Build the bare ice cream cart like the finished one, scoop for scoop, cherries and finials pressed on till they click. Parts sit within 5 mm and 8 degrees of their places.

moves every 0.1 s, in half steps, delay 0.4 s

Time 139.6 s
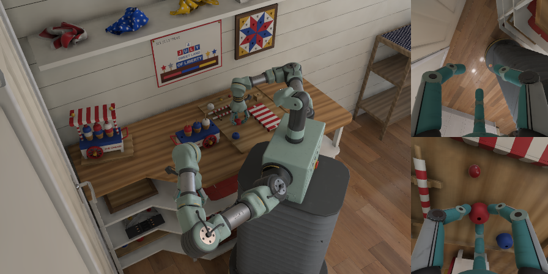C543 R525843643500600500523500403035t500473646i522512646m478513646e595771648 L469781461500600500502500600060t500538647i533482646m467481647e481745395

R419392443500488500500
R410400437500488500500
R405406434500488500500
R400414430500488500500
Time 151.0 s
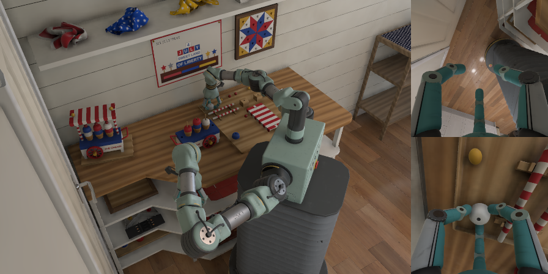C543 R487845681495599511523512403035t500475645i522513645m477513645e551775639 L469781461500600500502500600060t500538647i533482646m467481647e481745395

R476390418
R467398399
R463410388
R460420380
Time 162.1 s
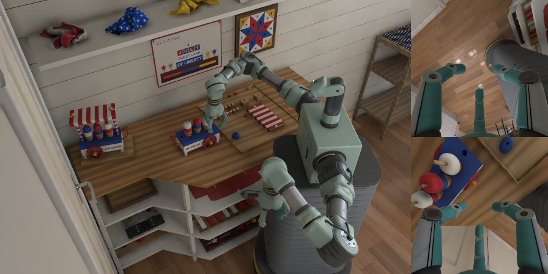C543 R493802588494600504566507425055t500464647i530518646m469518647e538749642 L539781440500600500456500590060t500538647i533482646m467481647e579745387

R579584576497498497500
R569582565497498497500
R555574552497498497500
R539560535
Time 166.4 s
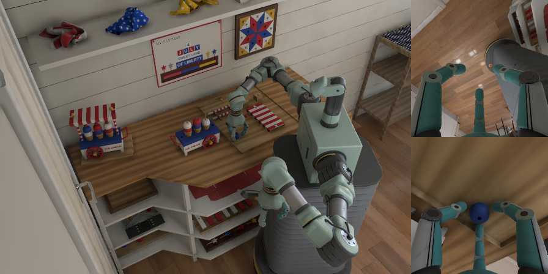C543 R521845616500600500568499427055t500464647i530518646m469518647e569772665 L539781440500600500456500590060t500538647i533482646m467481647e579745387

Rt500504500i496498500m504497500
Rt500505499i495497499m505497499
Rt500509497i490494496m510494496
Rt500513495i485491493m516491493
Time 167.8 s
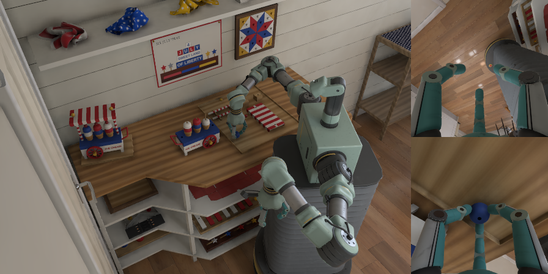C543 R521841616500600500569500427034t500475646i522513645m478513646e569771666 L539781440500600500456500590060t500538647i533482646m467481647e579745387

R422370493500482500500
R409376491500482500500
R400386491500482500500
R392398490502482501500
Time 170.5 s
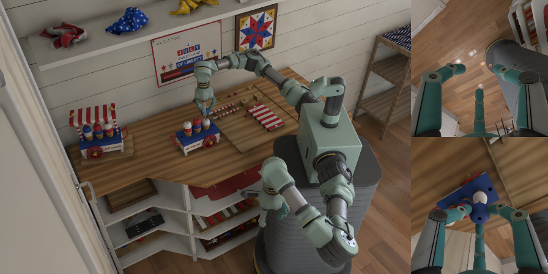C543 R481798613500600500585500448034t500475646i522513645m478513646e543748647 L539781440500600500456500590060t500538647i533482646m467481647e579745387

R503540499
R503532499
R502522501t500508497i489494496m511494496
R502512501t500503499i496498499m504498499
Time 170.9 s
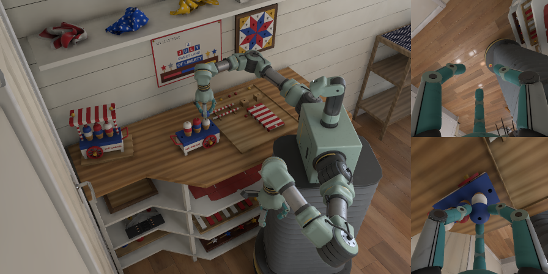C543 R481803613500600499585499448034t500475646i522513645m478513646e543751648 L539781440500600500456500590060t500538647i533482646m467481647e579745387

Rt500499500i501500500m499500500
Rt500498500i502501500m498501500
Rt500497500i503501500m497501500
Rt500496500i503502500m497502500
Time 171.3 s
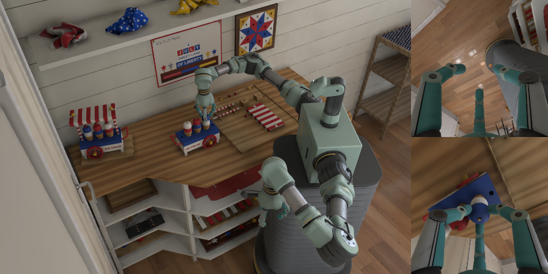C543 R481808613500600499585499448034t500475646i522513645m478513646e543754648 L539781440500600500456500590060t500538647i533482646m467481647e579745387

hold
Rt500497500i502501500m498501500
Rm498501500
Ri502501500
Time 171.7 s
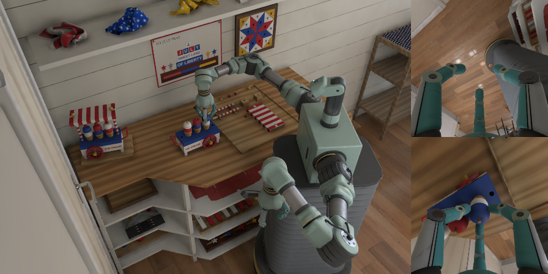C543 R481809613500600499585500448040t500472646i524514646m476514646e543755648 L539781440500600500456500590060t500538647i533482646m467481647e579745387

Rt500499500
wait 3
R503476499
R503456499
R505436504500498500500
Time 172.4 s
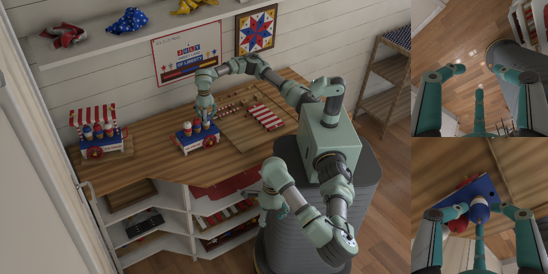C543 R481809613500600499585499448048t500468646i528516646m472516646e543755648 L539781440500600500456500590060t500538647i533482646m467481647e579745387

R508430512500496500500
R518438541500492500500
R530454573500488500500t500503500i498498500m503498500
R544476606500484500500t500504500i492495500
R550496626500482500500i495497500m504498500
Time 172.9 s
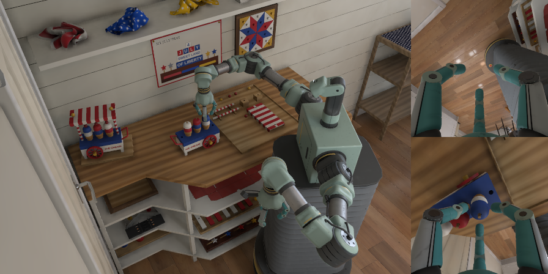C543 R481805613500600499585499448048t500468646i528516646m472516646e543752648 L539781440500600500456500590060t500538647i533482646m467481647e579745387

R553514634500482500500t500504500m504498500
R554524637500482500500t500504500i497499500m503498500
R553532634503480499500t500504500m503498500
R553536633503480499500t500501500
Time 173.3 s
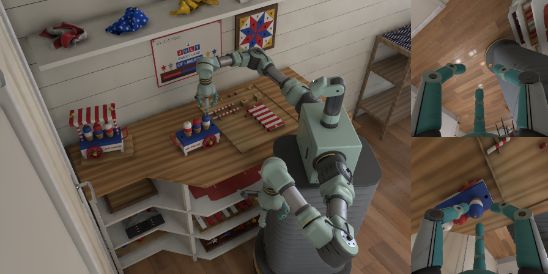C543 R485797622500600499588500452044t500470646i526515646m474515646e548748651 L539781440500600500456500590060t500538647i533482646m467481647e579745387

R552542630502480501500t500505498i493495497m508495497
R552546632500480500500t500501499i498499499m502498499
R552550630500480500500t500506498i493496497m507496497
R552552630500480500500t500499501i501500501m499500501
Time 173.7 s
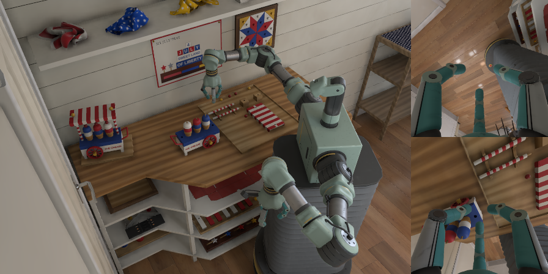C543 R492800642500600499592500461034t500475646i521512646m478513646e560752660 L539781440500600500456500590060t500538647i533482646m467481647e579745387

R551556627502480501500t500503499i495497498m505497498
R552558625502480501500t500497502i505503503m495503503
R550562625502480501500m496503502
R549566622502482501500m495503502
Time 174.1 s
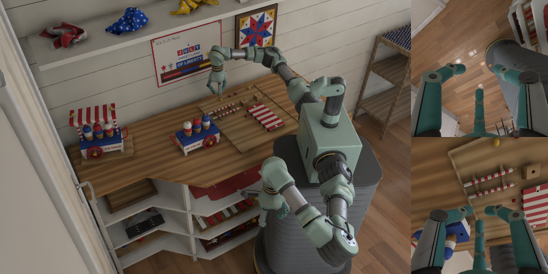C543 R500807662500600499596500471025t500478645i517510644m483510645e570757665 L539781440500600500456500590060t500538647i533482646m467481647e579745387

R548572617502482501500
R545576609502482501500
R539576593503482499500
R532572574502486501500
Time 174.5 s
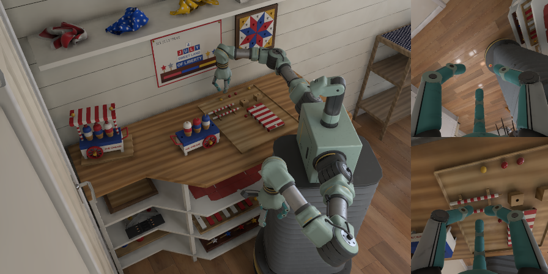C543 R507816682500600500598500482027t500478646i518510646m482511646e576761668 L539781441500600500456500590060t500538647i533482646m467481647e579745387

R521560549502488501500
R513546528502492501500
R508526512
R505512504
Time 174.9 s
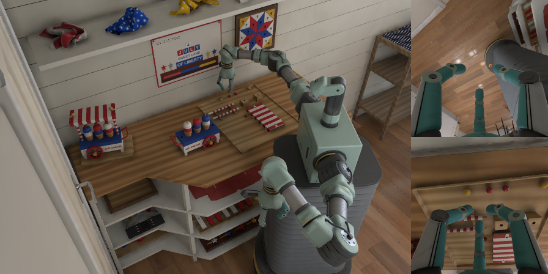C543 R514828699500600500600500491031t500477647i520512647m480512646e577765668 L539781441500600500456500590060t500538647i533482646m467481647e579745387

hold
hold
hold
hold
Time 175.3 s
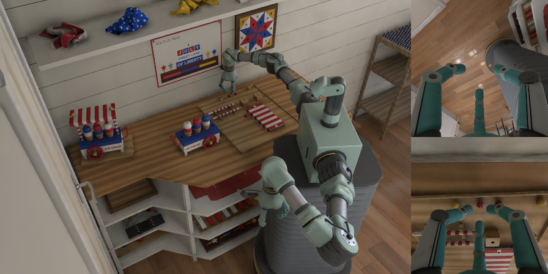C543 R516837706500600500600500497031t500477647i520512647m480512646e575768668 L539781441500600500456500590060t500538647i533482646m467481647e579745387

hold
hold
hold
R503504497
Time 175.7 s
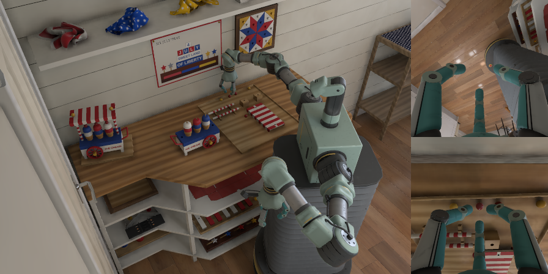C543 R516837706500600501600500497031t500477647i520512647m480512646e575768668 L539781441500600500456500590060t500538647i533482646m467481647e579745387

R504510495496500498500
R507516494
R505518494
R506524496498500499500
R504530495
R503530497
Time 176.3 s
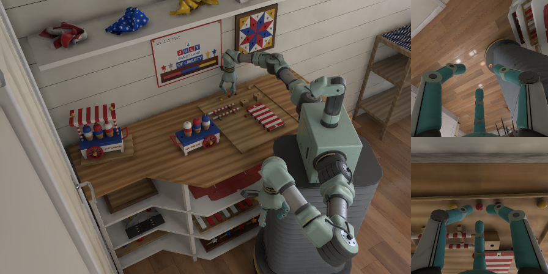C543 R517839706500600500600500497031t500477647i520512647m480512646e575768668 L539781441500600500456500590060t500538647i533482646m467481647e579745387

R502524496
hold
R501504498
hold
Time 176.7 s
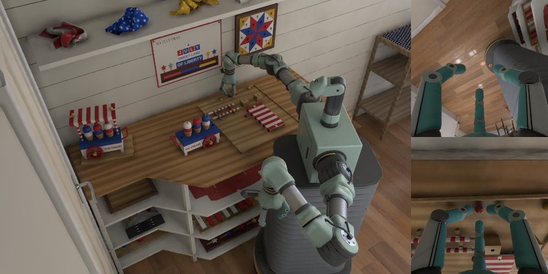C543 R517843706501600499600499497031t500477647i520512647m480512646e574770667 L539781441500600500456500590060t500538647i533482646m467481647e579745387

Rt500504500i496498500m503498500
Rt500512500i489494500m510494500
Rm510494500
Rt500503499i495497498m504498499
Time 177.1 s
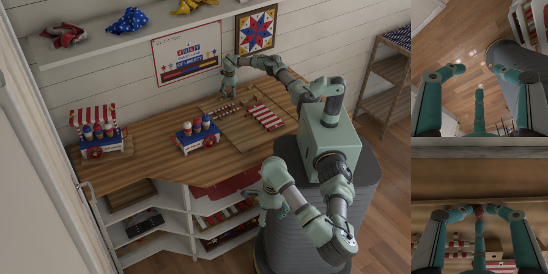C543 R517846705501600499600499497031t500477647i520512647m480512646e574771667 L539781441500600500456500590060t500538647i533482646m467481647e579745387

Rt500507496i490494494m509495495
Rt500512493i484491489m515491490
Rt500513493i484491490m516491490
Rt500512494
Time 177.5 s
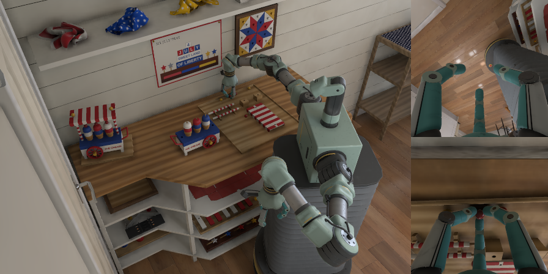C543 R517846706501600499600499497015t500485647i513508648m486508648e573771667 L539781441500600500456500590060t500538647i533482646m467481647e579745387

Ri485491491
hold
hold
hold
